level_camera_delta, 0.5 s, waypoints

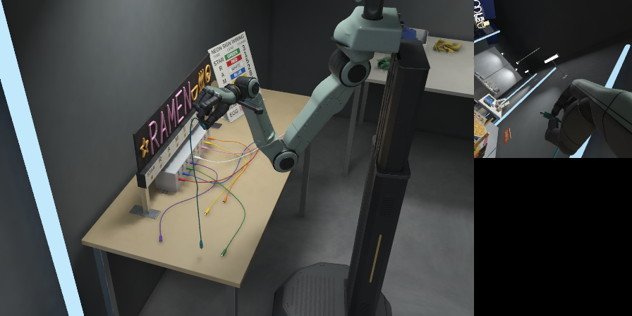R -112 857 1355, -59 49 -64, -20 -86 -47, 0, tips 22 45 128, 24 69 131, 8 54 76, -13 52 67. Base. Camera 2305, 0 59 81, 100 0 0

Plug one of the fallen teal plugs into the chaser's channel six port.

R486521593476522492500t500504499i501496499m500500501r500499501 B500500500
